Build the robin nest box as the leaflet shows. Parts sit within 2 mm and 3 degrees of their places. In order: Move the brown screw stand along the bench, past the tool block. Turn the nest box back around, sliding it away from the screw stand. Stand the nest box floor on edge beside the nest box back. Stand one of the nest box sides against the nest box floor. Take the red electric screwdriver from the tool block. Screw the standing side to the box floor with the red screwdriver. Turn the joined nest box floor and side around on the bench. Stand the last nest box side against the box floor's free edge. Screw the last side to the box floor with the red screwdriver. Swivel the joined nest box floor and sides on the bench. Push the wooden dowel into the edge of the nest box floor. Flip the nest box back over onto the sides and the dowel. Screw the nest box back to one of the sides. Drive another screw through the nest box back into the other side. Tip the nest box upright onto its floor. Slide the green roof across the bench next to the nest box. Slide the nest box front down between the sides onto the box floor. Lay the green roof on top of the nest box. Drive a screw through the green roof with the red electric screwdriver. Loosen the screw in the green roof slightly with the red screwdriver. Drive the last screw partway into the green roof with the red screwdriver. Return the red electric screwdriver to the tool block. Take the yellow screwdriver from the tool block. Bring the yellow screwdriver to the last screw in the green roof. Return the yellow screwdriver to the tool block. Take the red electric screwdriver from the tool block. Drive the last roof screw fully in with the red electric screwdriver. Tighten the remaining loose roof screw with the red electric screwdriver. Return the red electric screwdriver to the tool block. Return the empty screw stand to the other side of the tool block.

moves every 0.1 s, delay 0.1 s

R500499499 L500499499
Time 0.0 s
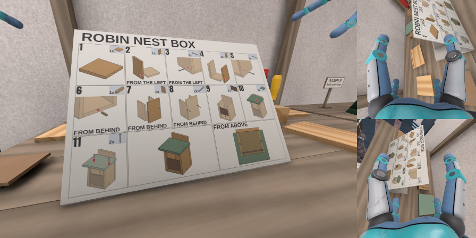C518 R569464318413546515521507598126t500427623i572500623m500572623r428500623e633497272 L428474309572548550556503417126t500573623i573500623m500427623r427500623e368507247 E491517

R500497499 L500497499
R500494499e500496500 L500493499e497493497
R500489499e500491499 L500489499e496486494
R500484498e500486499 L500484499e496481493
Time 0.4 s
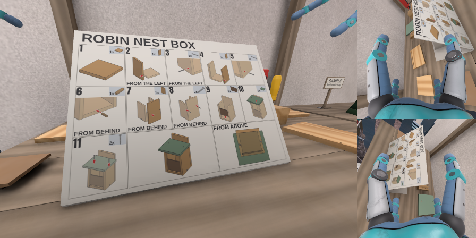C518 R569463318413546515521507598126t500427623i572500623m500572623r428500623e633497272 L428473309572548550556503417126t500573623i573500623m500427623r427500623e367507247 E491517

R500481499e499483499 L500481499e497478494
R501477499e499479499 L500477499e497475495
R501473499e500475500 L500473499e497472496
R500472499e500474501 L500471499e497471497
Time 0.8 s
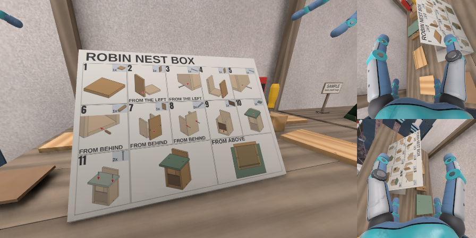C518 R569463318413546515521507598126t500427623i572500623m500572623r428500623e632496272 L427473309572548550556503417126t500573623i573500623m500427623r427500623e365504244 E491517

R500475499e500477500 L501475499e498474497
R500477499e500479499 L501478499e499477497
R500478500e500480499 L500479499e499478497
R500478500e500479500 L499477499e499477497
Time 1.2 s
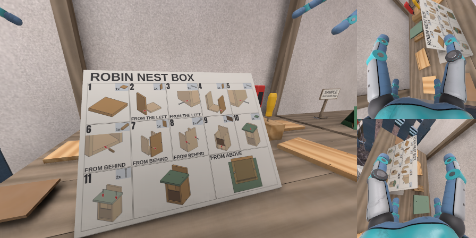C518 R569462318413546515521507598126t500427623i572500623m500572623r428500623e632496272 L428472309572548550556503417126t500573623i573500623m500427623r427500623e365502243 E491517

R500479499e500480499 L500479500e499478497
R500478499e500480499 L500478500e499478497
R500477499e500479500 L500477499e499477497
R500478499e500479499 L500478499e499477497
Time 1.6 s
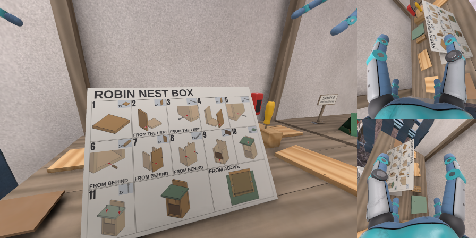C518 R568462318413546515521507598126t500427623i572500623m500572623r428500623e632496272 L427472309572548550556503417126t500573623i573500623m500427623r427500623e364501242 E491517

R500478499e500479499 L500478499e499477497
R500477500e500478499 L500477499e499477498
R500476500e500478500 L500477499e499477498
R500477499e500479500 L500477499e499477498
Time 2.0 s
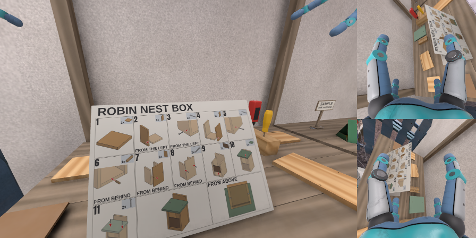C518 R568463318413546515521507598126t500427623i572500623m500572623r428500623e632496272 L427473309572548550556503417126t500573623i573500623m500427623r427500623e364501242 E491517

R501477499e500479500 L500477499e499477498
R501478499e500479499 L501477499e499477498
R500477499e500479499 L501477499e499477498
R500477499e500479499 L500477499e499477498
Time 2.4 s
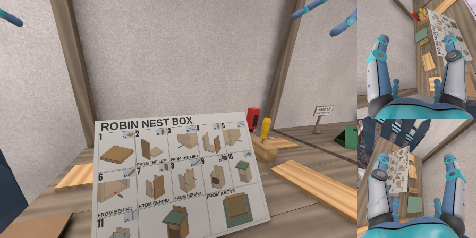C518 R569463318413546515521507598126t500427623i572500623m500572623r428500623e632496271 L428473309572548550556503417126t500573623i573500623m500427623r427500623e363500241 E491517

R500476499e500478500 L500477499e499476498
R500477499e500478499 L500477499e498476498
R500478499e500479499 L500478499e498477498
R500479499e500480499 L500479499e499478498
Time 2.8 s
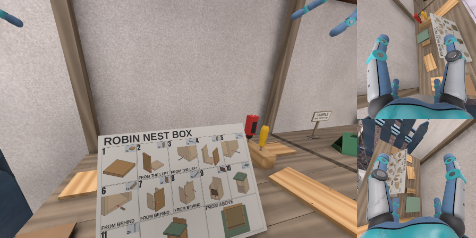C518 R568463318413546515521507598126t500427623i572500623m500572623r428500623e632497271 L428473309572548550556503417126t500573623i573500623m500427623r427500623e363500240 E491517

R500481499e500482498 L500481500e499480496
R500486499e500486498 L500485499e499483496
R500491499e501492498 L500491499e498489496
R500495499 L500495499e499494499
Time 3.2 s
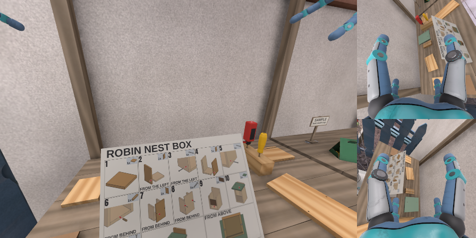C518 R568465318413546515521507598126t500427623i572500623m500572623r428500623e632498271 L428475309572548550556503417126t500573623i573500623m500427623r427500623e362499239 E491517

Le499498499
hold
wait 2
E507505
E530522
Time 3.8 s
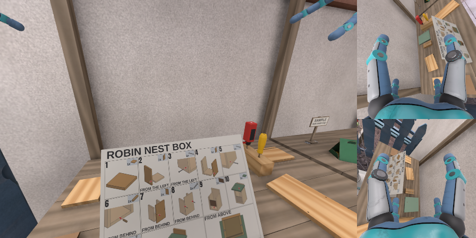C518 R568464318413546515521507598126t500427623i572500623m500572623r428500623e632497271 L428474309572548550556503417126t500573623i573500623m500427623r427500623e362499238 E491517

E562546
E592567
E607578
E601574
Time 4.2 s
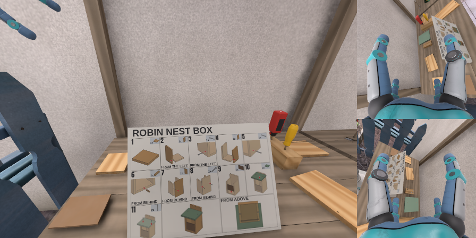C529 R590460297420546538546507589126t500427623i572500623m500572623r428500623e639493234 L452470325583548529532503405126t500573623i573500623m500427623r427500623e370494275 E506528

L500499499 E575555
hold
hold
hold
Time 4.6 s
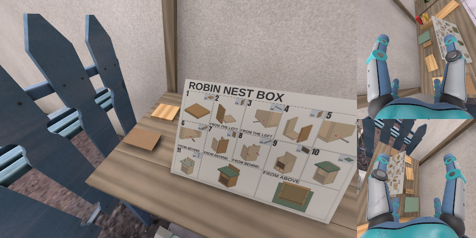C542 R607455267435546561571507570126t500427623i572500623m500572623r428500623e634488192 L484465337588548502501503400126t500573623i573500623m500427623r427500623e390489313 E524541

hold
hold
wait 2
E493500
E471500
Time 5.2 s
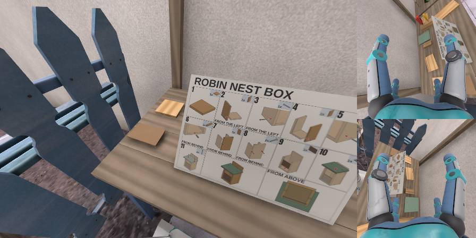C542 R607455267436546561571507570126t500427623i572500623m500572623r428500623e634487191 L485465337588548502500503400126t500573623i573500623m500427623r427500623e391489314 E525542

E439500
E404500
E377500
E363500
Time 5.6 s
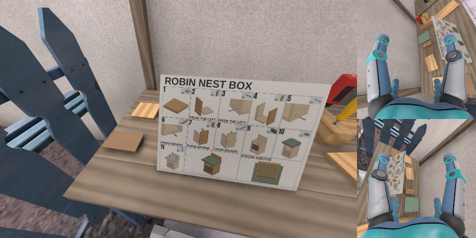C542 R589455300419546536544507589126t500427623i572500623m500572623r428500623e639487238 L450465326582548531533503406126t500573623i573500623m500427623r427500623e369489274 E505542

E362500
E377500
E404500
E440500
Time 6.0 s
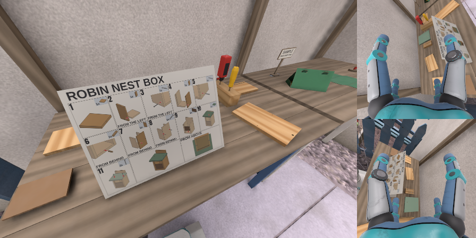C542 R539455337412546489491507599126t500427623i572500623m500572623r428500623e614487310 L407465286554548569577503437126t500573623i573500623m500427623r427500623e364489200 E474542

hold
hold
hold
hold
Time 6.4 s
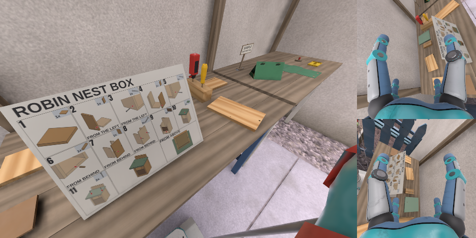C542 R527455340413546480481507598126t500427623i572500623m500572623r428500623e605487321 L401465277547548574583503445126t500573623i573500623m500427623r427500623e368489186 E468542

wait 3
B500500497
B500500491
B500500482
B500500474
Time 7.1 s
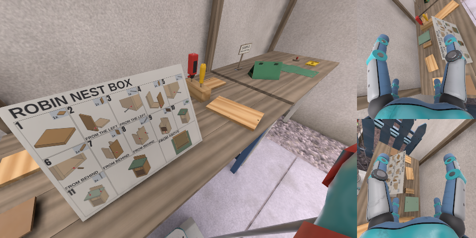C542 R527455340414546480481507598126t500427623i572500623m500572623r428500623e605487321 L401465276547548574584503445126t500573623i573500623m500427623r427500623e368489185 E468542

R503498498 L502498499 B500499467
B500498461
B500497455
L500499501 B500496449
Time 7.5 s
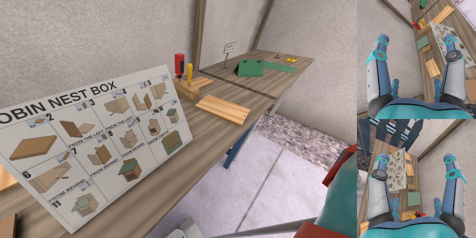C542 R527455340413546480481507598126t500427623i572500623m500572623r428500623e603488323 L401465276547548574584503445126t500573623i573500623m500427623r427500623e369489184 E468542

B500495443
R501499499 L501499500 B500493439
B500491435
B500490429
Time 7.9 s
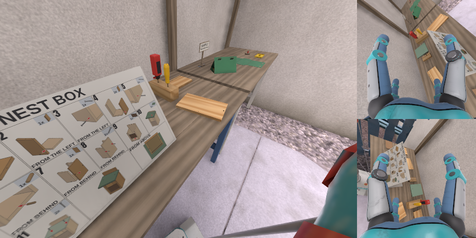C542 R528455340413546480481507598126t500427623i572500623m500572623r428500623e605488321 L401465277547548574584503445126t500573623i573500623m500427623r427500623e368489186 E468542

B501488424
R501499500 B502486421
B502484421
L500499501 B503482420
